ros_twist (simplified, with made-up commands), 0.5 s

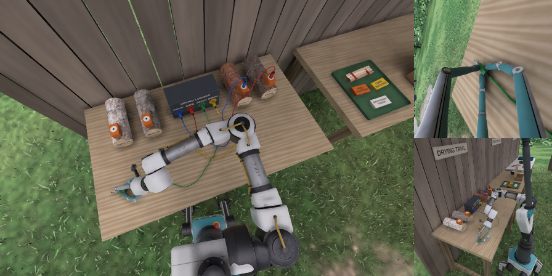R 352 374 13, 2 77 -64, -2 -64 -77, 16, tips 0 -14 200, 14 5 199, -14 5 199. Base. Camera 238 -11 849, 35 -5 -93, -15 -99 0

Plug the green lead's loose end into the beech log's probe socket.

twist: {linear: {x: 0.000, y: 0.001, z: 0.010}, angular: {x: 0.00, y: 0.00, z: 0.00}}
gripper: {position: 0.000}
thumb: {thumb_x: 0.000, thumb_y: 0.005, thumb_z: -0.004}
index: {index_x: -0.020, index_y: -0.009, index_z: -0.003}
middle: {middle_x: 0.020, middle_y: -0.010, middle_z: -0.004}
cmd_vel: {linear: {x: 0.000, y: 0.000}, angular: {z: 0.000}}
